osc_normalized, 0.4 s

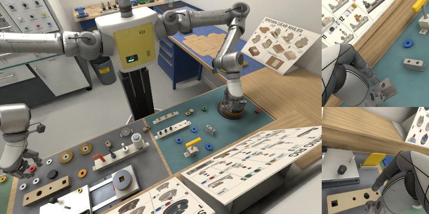R 474 -613 170, 1 1 -100, 71 -70 0, 10, tips 16 33 135, 17 71 136, 7 47 81, -11 43 71. L 591 289 127, 0 0 -100, -92 39 0, 4, tips 16 -36 134, 18 -64 136, 7 -49 67, -11 -47 60. Camera 897 -240 732, -60 27 -75, 47 88 -6

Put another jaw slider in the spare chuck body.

[0.000, 0.000, 0.000, 0.000, 0.000, 0.000, 0.80, 0.000, 0.000, 0.000, 0.000, 0.000, 0.000, 0.000, 0.000, 0.000, 0.000, 0.000, 0.000, -0.217, 0.186, 0.059, -0.001, 0.000, -0.447, 1.00, 0.000, 0.000, 0.000, 0.000, 0.000, 0.000, 0.000, 0.000, 0.000, 0.000, 0.000, 0.000]
